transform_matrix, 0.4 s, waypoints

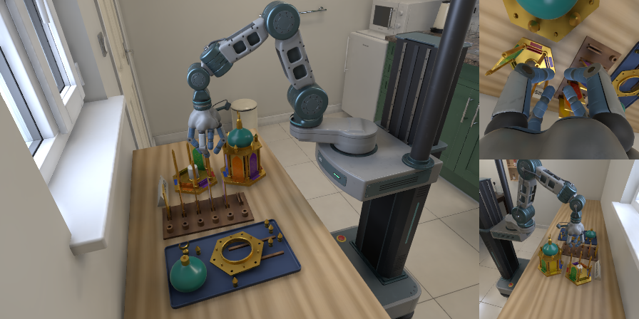R 543 -143 184, 0 0 -100, 41 91 0, 32, tips 0 -25 157, 26 0 157, 0 25 157, -26 0 158. Base. Camera 664 800 730, -20 -82 -54, -96 28 -7
matrix: -0.910 0.414 0.001 0.543 0.414 0.910 -0.002 -0.143 -0.002 -0.001 -1.000 0.184; gripper: 0.032; thumb: 0.000 -0.025 0.157; index: 0.026 0.000 0.157; middle: 0.000 0.025 0.157; ring: -0.026 0.000 0.158
base: 0.000 0.000 0.000

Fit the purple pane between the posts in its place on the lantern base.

matrix: -0.684 0.729 0.003 0.524 0.729 0.684 -0.002 -0.051 -0.004 0.000 -1.000 0.169; ring: -0.026 0.000 0.157
